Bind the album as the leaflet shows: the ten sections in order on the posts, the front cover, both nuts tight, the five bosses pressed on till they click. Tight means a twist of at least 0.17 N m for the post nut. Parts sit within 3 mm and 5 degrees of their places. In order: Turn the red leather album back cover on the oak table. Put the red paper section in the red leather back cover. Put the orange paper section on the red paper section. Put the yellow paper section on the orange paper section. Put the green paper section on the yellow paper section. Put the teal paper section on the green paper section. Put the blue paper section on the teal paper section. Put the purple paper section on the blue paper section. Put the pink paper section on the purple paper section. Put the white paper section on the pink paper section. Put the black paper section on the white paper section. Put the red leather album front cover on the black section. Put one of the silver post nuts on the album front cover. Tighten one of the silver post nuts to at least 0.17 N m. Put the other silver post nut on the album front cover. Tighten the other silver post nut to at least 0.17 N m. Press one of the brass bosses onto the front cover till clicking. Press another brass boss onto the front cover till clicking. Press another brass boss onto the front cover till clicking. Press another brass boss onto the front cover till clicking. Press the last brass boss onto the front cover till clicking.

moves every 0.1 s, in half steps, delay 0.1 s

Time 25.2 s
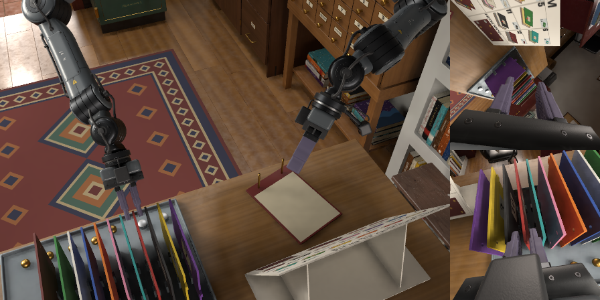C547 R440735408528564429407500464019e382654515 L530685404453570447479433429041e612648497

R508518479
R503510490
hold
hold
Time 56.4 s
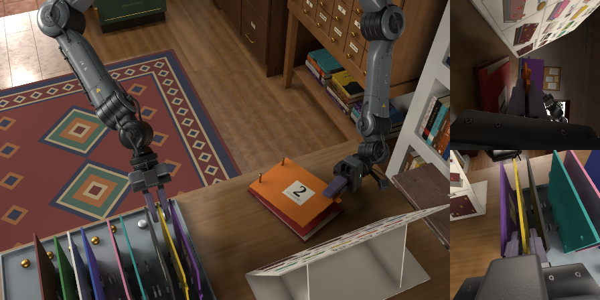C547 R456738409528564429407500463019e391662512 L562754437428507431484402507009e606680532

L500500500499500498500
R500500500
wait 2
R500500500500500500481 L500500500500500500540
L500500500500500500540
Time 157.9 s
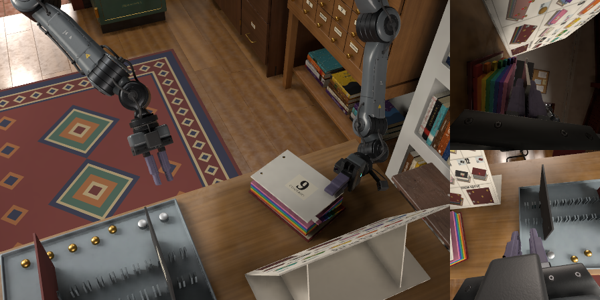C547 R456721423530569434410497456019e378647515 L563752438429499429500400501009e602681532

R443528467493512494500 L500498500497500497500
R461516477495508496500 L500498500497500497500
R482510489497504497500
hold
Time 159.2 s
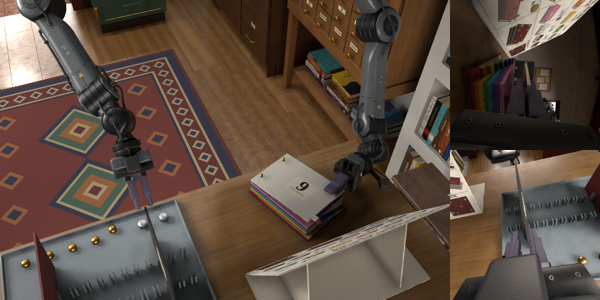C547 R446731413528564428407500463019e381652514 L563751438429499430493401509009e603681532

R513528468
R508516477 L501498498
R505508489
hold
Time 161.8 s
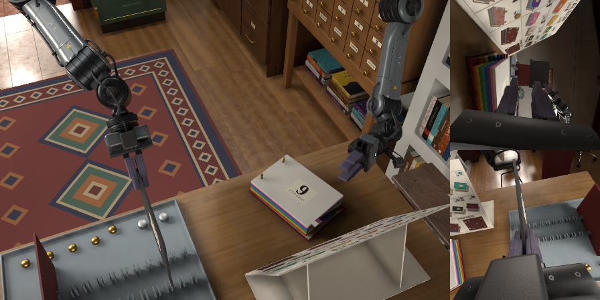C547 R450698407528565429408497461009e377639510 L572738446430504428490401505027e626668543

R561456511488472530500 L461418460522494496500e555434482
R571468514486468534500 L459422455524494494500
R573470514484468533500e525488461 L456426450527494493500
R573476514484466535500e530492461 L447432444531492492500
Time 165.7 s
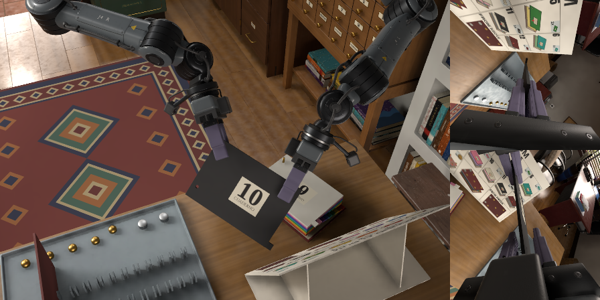C547 R494687416529565430480432429030e398637487 L526700396454571447480433428009e605649492

R486468536
R478454550
R478454550
R483466537
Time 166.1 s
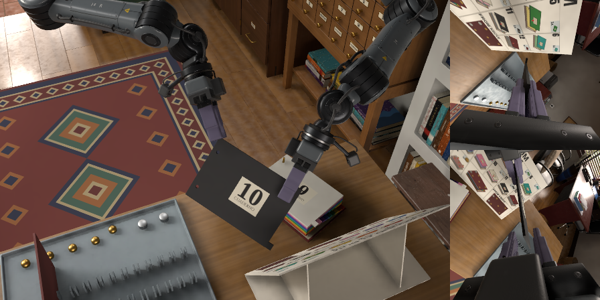C547 R491680424530564429480432429030e394635488 L526700396454571447480433428009e605649492

R492482523502502499500 L507506506498500501500
R497492512 L517516515491502504500
R500498508 L531532530483504508500
R500498508 L546548544476506512500
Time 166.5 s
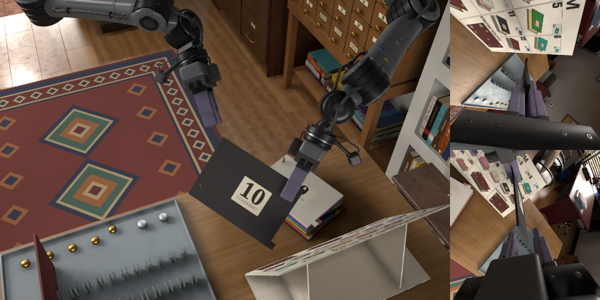C547 R489676429530565430479433429030e392633489 L528702398452567444480429432009e607650494

R498498508500502500500 L556556553469508514500
R498498506502502499500 L559558556465508513500
R500498506 L562558555465506513500
R498498506 L562560555465508515500
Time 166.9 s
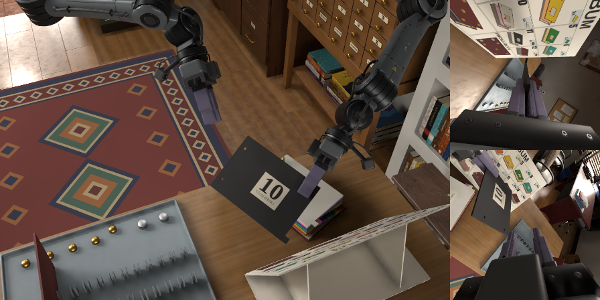C547 R489675431529566430478434428030e392633489 L542716411442546433485413454009e622659517

R498498506 L561560557465508513500
R498498506500502500500 L560560554467506514500
R498496508502502499500 L553558548470506512500
R498498508 L544556542474506511500
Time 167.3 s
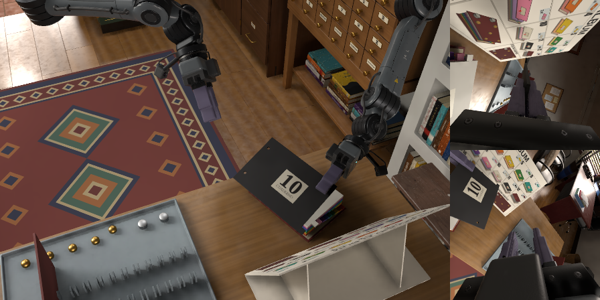C547 R489675432529566430477434428030e392633489 L553728422435525428491404475009e624664528

R502506509503504497500 L536554535479504509500
R508524517510508494500 L531552530481504507500
R515548527518514488500 L528552527483504508500
R523572536526522482500e527532493 L528550525485504508500
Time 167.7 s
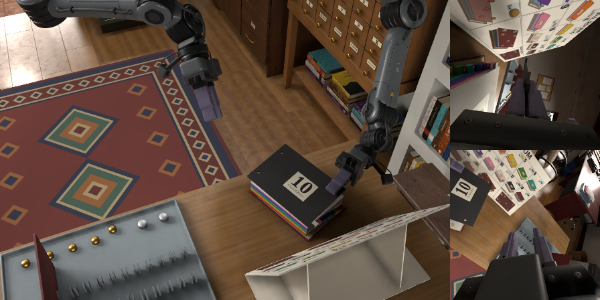C547 R490678435529569433471439426030e393634489 L561740430431509428497400491009e617672532

R529588544533528478500e530544496 L523544523488502507500
R531592544536530477500e530550504 L518532517491502504500
R531596546536528477500e528550512 L510518509493500502500
R533594547534528476500 L503506503
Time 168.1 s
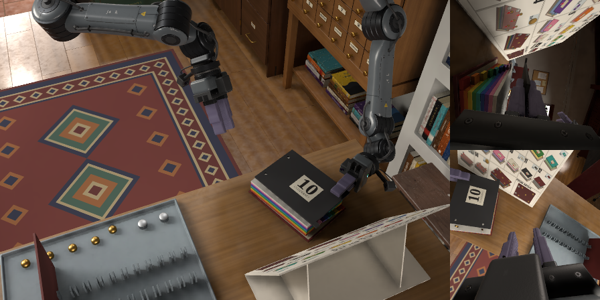C547 R496698444528579445447465422030e400643489 L566748434429500429500400500009e606679531

R528580541528524481500
R520558531521518485500
R512532516513510491500
R505512505 L498500499
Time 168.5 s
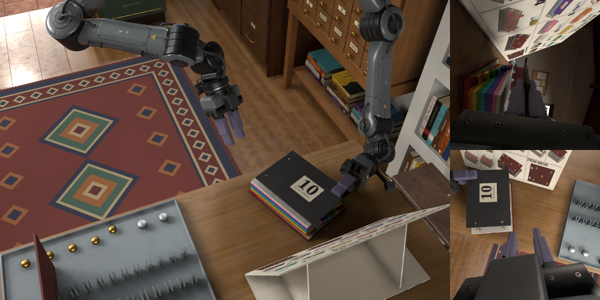C547 R502714453531585457431489428030e404654493 L566749434430499429501400501009e604680531

R500502500502500499500
hold
hold
R482498491498502499489 L494502507
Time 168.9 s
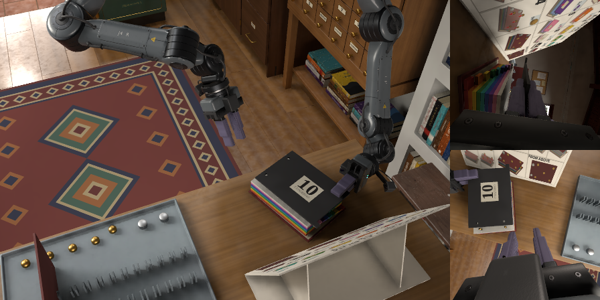C547 R502714453531585458431490428030e404654493 L566749434430499429501400501009e604680530

R456498479497504497500 L490504514
R426500467495508495500 L487506517
R404500457495510495500e422466542 L488504513
R394498449496510493500 L494502507
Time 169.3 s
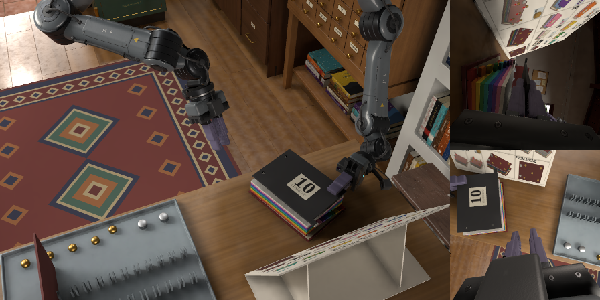C547 R490714447532583454428490432019e395652498 L564750437430499429501400501009e604680532

R390496446494510492500 L497500503
R389500450494510492500 L499502502
R389500450494512492500 L500502500498500499500
R390498448493512494500 L498500499497500497500
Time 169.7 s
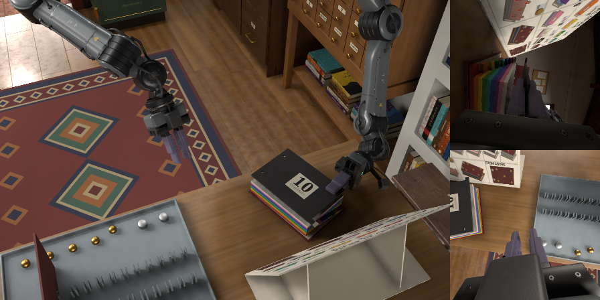C547 R466714436532579449422492438019e380644509 L564750438430499429501400501009e604681533

R390498446493510494500 L500500500497500497500
R392498449494510492500e469466531 L502500501495500496500
R391498451494512492500 L500500500495500496500
R394502449493512494500 L498498499497500497500
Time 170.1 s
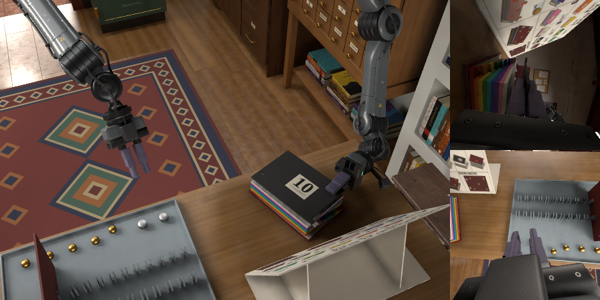C547 R441713424532575442417493445019e371637517 L563750438430499429497400504009e604681533

R403510454495510495500 L500498500497500497500
R408514458495508495500
R410516458493510494500
R411520461495510495500
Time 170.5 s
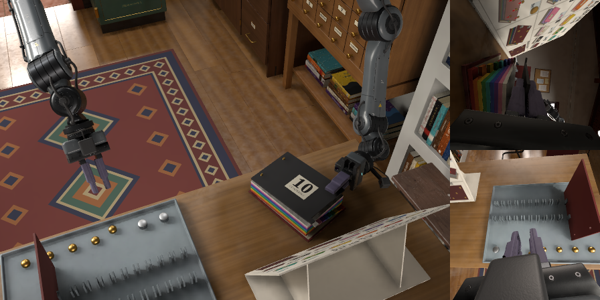C547 R420715414531571437413495452019e369635521 L563750438430499429495400506009e604681533

R414520459495508495500
R414518459495508495500
R413518461495510495500
R413520461495510495500
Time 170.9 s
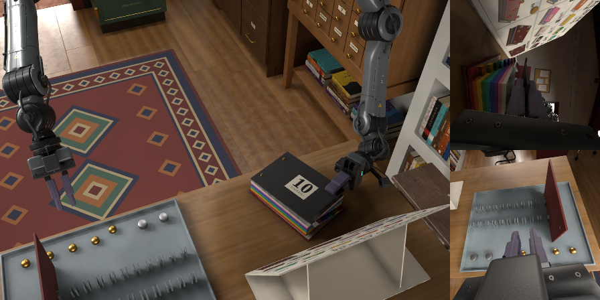C547 R398720404529567432409498458019e371638519 L563750438430499429495400506009e604681533

R417518462495508495500e520512472
R436512470497508497500
R456508477497506497500
R480506490
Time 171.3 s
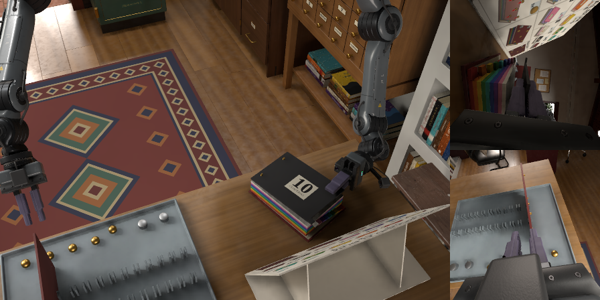C547 R385723398528565429407500463019e374640514 L563750438430499429495400506009e604681533

R494502498
hold
hold
R501508496 L500498500498500499500
R502516492 L500498500496500499500
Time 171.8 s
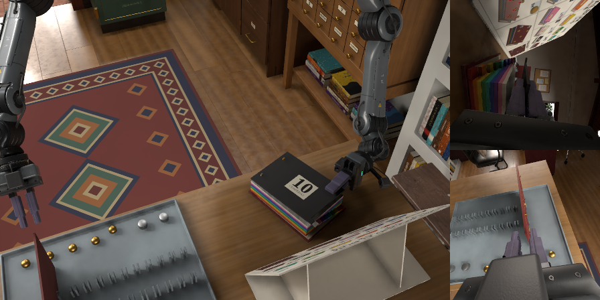C547 R383724397528564428407500464019e375641513 L563750438430499429495400506009e604681533

R506526485 L500496500497500497500
R511534476 L500494500495500496500
R516538467 L502494501495500496500
R515536463 L500496500497500497500
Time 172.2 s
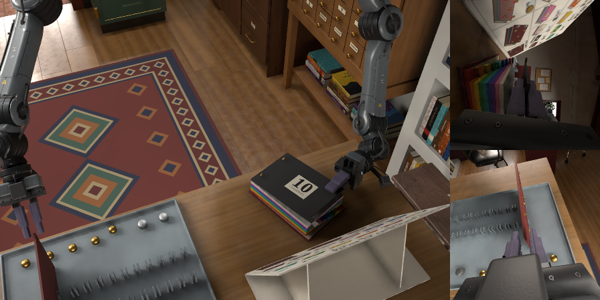C547 R385730393528564429407500463019e381645508 L563749438430498429493401510009e604681533

R511528468
R508518477
R503510490
hold
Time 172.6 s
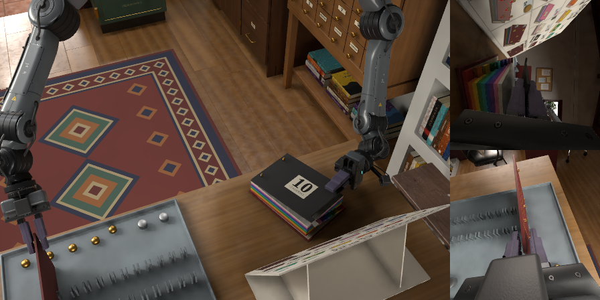C547 R387735387528564429407500463019e393650498 L563749438430498429491401511009e605680533

hold
hold
R500500500500500500481 L500498500499500502518
hold
L501500498500500500500
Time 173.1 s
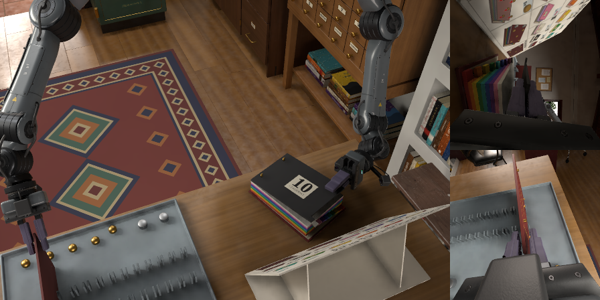C547 R387736387528564429407500464019e393650498 L563749438429498429492401511009e605680533

hold
L500500500
hold
hold
